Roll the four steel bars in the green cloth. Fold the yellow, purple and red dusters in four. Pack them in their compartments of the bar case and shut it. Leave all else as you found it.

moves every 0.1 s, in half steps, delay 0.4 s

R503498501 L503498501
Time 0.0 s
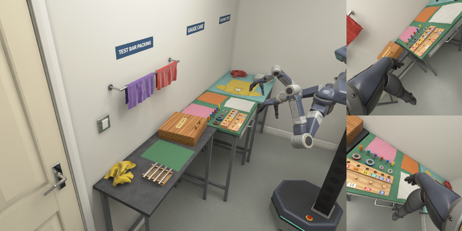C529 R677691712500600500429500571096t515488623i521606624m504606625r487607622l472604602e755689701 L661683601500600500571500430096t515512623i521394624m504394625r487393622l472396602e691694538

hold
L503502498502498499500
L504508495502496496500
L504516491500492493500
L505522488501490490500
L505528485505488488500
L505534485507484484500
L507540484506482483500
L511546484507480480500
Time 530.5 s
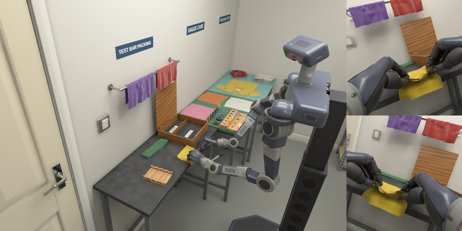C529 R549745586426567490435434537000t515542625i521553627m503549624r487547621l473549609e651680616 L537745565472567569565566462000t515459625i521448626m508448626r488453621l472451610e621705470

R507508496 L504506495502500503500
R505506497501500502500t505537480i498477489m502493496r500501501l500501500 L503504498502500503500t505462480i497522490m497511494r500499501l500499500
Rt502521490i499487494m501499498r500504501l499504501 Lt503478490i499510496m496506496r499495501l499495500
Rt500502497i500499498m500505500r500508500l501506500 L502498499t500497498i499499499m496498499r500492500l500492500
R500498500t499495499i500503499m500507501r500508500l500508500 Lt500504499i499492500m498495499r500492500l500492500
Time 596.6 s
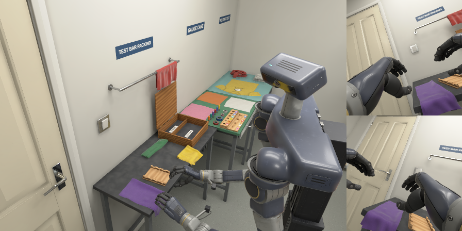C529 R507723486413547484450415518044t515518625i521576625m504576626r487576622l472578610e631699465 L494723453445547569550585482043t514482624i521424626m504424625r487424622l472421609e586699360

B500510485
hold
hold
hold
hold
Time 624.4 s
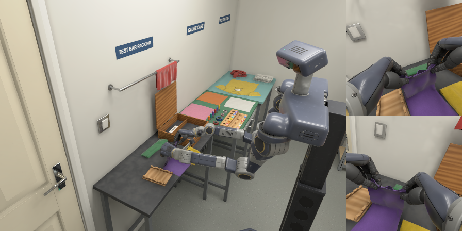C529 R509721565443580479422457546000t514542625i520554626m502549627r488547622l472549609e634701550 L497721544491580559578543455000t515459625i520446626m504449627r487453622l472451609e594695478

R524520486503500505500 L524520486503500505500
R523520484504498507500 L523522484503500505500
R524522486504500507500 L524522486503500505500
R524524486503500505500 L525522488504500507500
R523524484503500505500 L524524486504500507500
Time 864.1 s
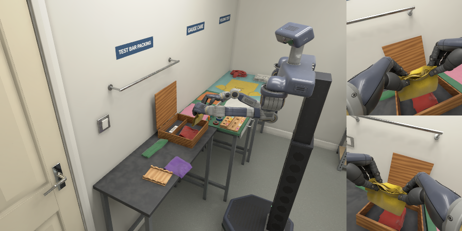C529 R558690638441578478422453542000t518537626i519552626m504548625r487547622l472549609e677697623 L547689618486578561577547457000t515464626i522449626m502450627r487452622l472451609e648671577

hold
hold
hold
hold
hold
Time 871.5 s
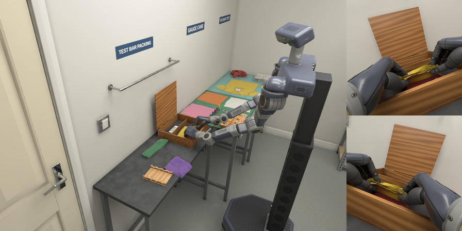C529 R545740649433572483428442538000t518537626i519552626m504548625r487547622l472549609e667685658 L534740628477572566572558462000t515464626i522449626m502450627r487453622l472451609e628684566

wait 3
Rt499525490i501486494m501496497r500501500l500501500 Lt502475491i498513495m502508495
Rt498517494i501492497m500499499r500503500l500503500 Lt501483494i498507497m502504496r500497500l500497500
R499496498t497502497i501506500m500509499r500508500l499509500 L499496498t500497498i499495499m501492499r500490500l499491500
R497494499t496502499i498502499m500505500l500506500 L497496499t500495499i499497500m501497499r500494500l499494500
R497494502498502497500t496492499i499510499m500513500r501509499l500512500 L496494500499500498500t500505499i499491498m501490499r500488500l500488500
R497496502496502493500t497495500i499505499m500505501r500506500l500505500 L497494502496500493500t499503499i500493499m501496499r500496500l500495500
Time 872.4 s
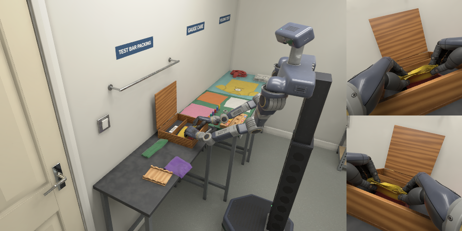C529 R545740649432572483428441538000t519537626i521552626m504548625r487547622l472549609e667685658 L534740628477572566572559462000t515464626i522449626m502450627r487453622l472451609e629685566

R497496499494500490500t499489499i500511499m500510500r500511500l500510500 L497494502494500490500t499511499i500487499m500490499r500489500l501490500
R497494499492500486500t500497500i500503500m500502500r500505500l500504500 L498494501494500485500t500504500i500496501m500497500r500497500l500496500
R500494500491500484500t501494500i500505500m500505499r500507500l500507500 L501494497493500483500t500507501i500494501m500494501r500493500l500493500
R506494499491500484500m500503500 L503494494491500484500
R512492497493498488500t500497500 L506494490493500488500t500503500i500498500m500497500
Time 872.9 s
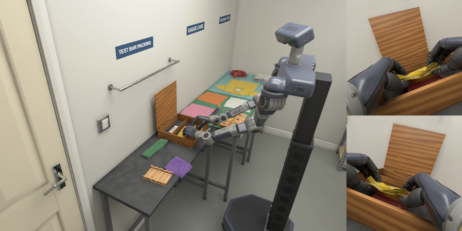C529 R545740650434573482427444539012t515534624i521561625m504561625r488558621l472561609e667685657 L533739628478573565573556461009t515465624i521441625m504440625r487440622l472439609e628684566

R522494501497500490500 L508494486495500491500
R525488506 L512490481
R527486503 L515484482
R524478502 L513480483
R521474499 L512476486
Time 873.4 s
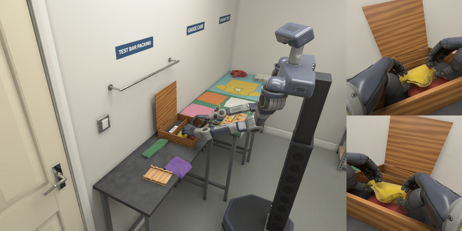C529 R546739650445580476420457543025t515527624i521567625m504567625r488567622l472569609e670691647 L533739627489580559580543458026t515474625i521433626m504433626r487432622l472431609e629684568

R517470497 L512470488
R513464495t500499500i500501500m500501500r500501500l501501500 L512464488t500501500i500499500m500499500r500499500l500499500
R512456493 L512456488
R515452494t500498500i500502500m500502500r500502500l500503500 L513452490t500502500i500498500m500498500r500498500l500497500
R517454493501500502500r500502500 L514454492503502501500e517490509
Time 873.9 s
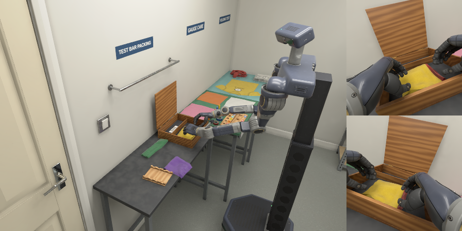C529 R552734651446581476420459543026t515526624i521567625m504567625r488568622l472569609e676695637 L536734623490581558580541457026t515474624i521433625m504433625r487432622l472431609e634684566

R516458491502502503500t500497500i500503500m500503500r500503500l500503500 L514458492504502502500t500503500i500497500m500497500r500498500l500497500
R515462489503504505500m500502500 L514460492503504505500
R515462489503504505500t500497500i500503500m500503500r500503500l500502500 L515462489503504505500t500503500i500497500m500497500r500497500l500498500
R515462489503502505500 L515462489503502505500
R513464490503502505500m500501500r500501500 L514464492503502505500m500499500
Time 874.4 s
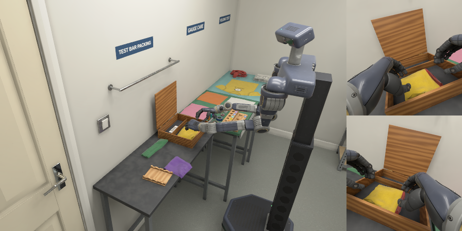C529 R556723650446580476420458543029t515525624i521569625m504569625r487569622l472572609e679697629 L539723620490580559580542457029t515475624i521431625m504431625r487430622l472428609e640683567

R509478495 L509478495
R503492498 L502492496501502502500
hold
L502500499
hold
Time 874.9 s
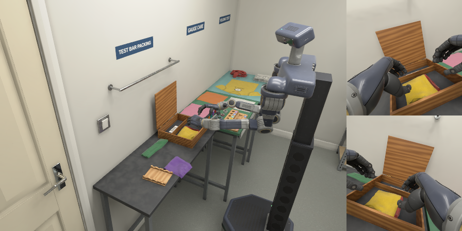C529 R559713648441578480423454544036t515522624i521572625m504573625r487573622l472574609e681698620 L543713619487578561577547456036t514479624i521428626m504428625r487427622l472426609e644683565

R502498496
hold
L502498496
hold
hold
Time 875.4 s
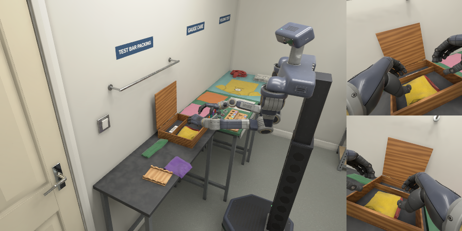C529 R559712648441578480423453544036t515521624i521573625m504572625r487573622l472574609e681698619 L543712618488578562576547456036t514479624i521428626m504428625r487427622l472426609e644684564

hold
R506500494501500506500t500499500i500501500m500501500r500501500l500502500 L506500499502500503500t501501500i500499500m500499500r500499499l500498500
R509502492503498510500t500497500i500503500m500503500r500503500l500504500 L512502497505500509500t501503500i500497500m500497500r500497499l500496500
R514506492507498512500 L517504497507500512500t500503500
R516506488509498516500t500496500i500504500m500504500r500504500l500503500 L520506498509498516500t500504500i500497500m500497500r500497500l500497500
R518508487508498518500t500496500m500503500r500503500l500503500 L524510497510498517500t500504500i500497500m500497500r500497500l500497500
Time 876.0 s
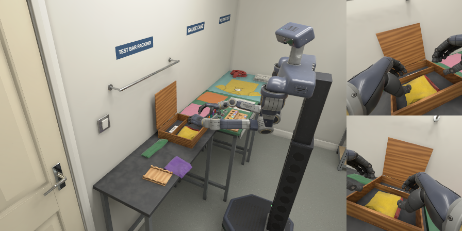C529 R559712648440578480424453544036t515521624i521573625m504572625r487573622l472574609e681698619 L543712618487578562576547456036t515479624i521427626m504428625r487427622l472425609e644684564

R518510487509498520500t500496500i500503500m500503500r500503500l500503500 L526510496511500519500i500497500m500497500r500497500l500497500e524510462
R520510486509496520500t500496500i500504500m500504500r500504500l500504500 L526510496511500519500t500504500i500496500m500496500r500496500l500496500e523500484
R520510486510496522500t501496500 L524510497511498519500e524488505
R519510489510498522500t501495500i500504500m500504499r500505500l500504500 L526510501511500519500t500505500i500495500m500495500r500495500l500496500e520480523
R519508489512498521500r500503500 L525510499511500519500t500503500i500497500m500497500e515476533
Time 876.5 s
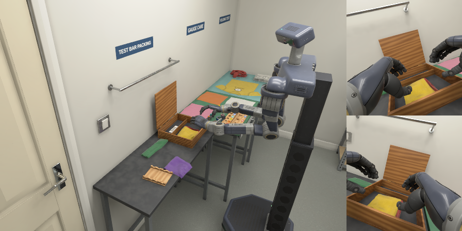C529 R563714645429569484432438539047t514516624i521578625m504578626r487578622l472580610e683696604 L549714618475569568568562461047t515484624i521423626m504422625r487422621l472419609e651688554

R519508489512498521500t500495500i500505500m500505500r500505500l501502500 L524510497509498520500t500505500i500495500m500495500r500495500l501498500e510476536
R518510487509496520500t500497500r500503500l500503500 L525510499509498520500i500497500m500497500l500497500e504478535
R520510486509496520500t500495500i500505500m500505500r500505500l501503500 L527510498511500519500t500505500i500495500m500495500r501495500l501498500e499488522
R520510486510496522500t500497500m500503500r500503500l500504499 L525510499512500521500r501497500l500496499
R518510487510498522500t500495500i500505500m500505500r500505500l500505498 L525510499512500521500t500505500i500495500m500495500r500495500l500495498
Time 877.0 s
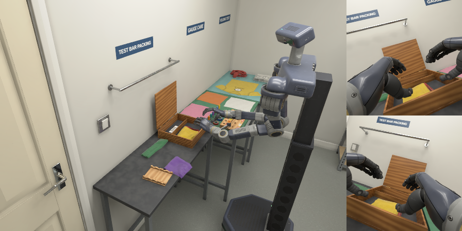C529 R567716642418556488443424531057t515510624i521583625m504583625r487584622l472586610e682695596 L554716618464558574557576468057t515489624i521417626m504417625r487416621l472414609e656684557

R516510488509498520500t500497500i500503500m500503500r500503500l500504499 L524510497511500519500
R516508488508496518500t500495500i500504500m500504500r500504500l500505498 L522510498510500517500t500505500i500496500m500495500r500496500l500496499
R516508488509496516500m500503500r500503500 L520508498509500516500t500504500i500496500r500497500l500497499
R513506490507498512500t500496500i500503500m500503500r500503500l500503499 L518506499507500512500m500497500r500497500
R509504492504498511500t500498500 L513504499503500510500t500502500
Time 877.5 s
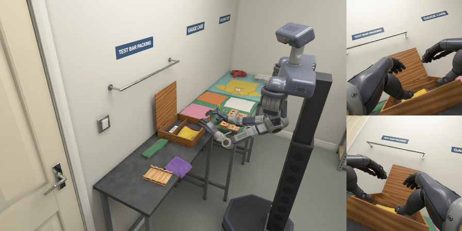C529 R572718639409540491459412523070t515504624i521590625m504590625r487590622l473590609e680694592 L561718618454541578541588478070t515496624i521410626m504410625r488410621l473408608e656681563

L506502499503500505500l500499500
hold
L502498499500500500500
hold
hold
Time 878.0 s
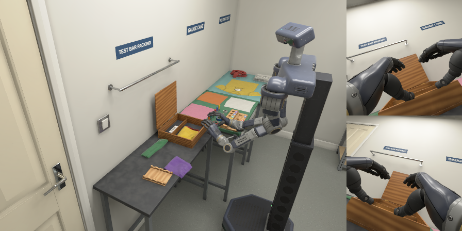C529 R575720637405528491471406516079t515499624i521594625m504594625r487594622l473596607e679695595 L565720618449531580530594484079t515501624i521406626m504406625r487405621l472405607e654682562

R502500499 B499505499
B498515499
B496526498
B494535498
B492544497
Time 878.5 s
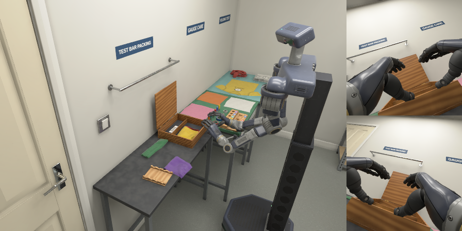C529 R575720637405528490470406516080t515499624i521594625m504594625r487594622l473596607e679695595 L565720618449530580530594484080t515501624i521406626m504406625r487405621l473405607e653682562

B491552497
B491558496
B490562495
B489564495
B489566496
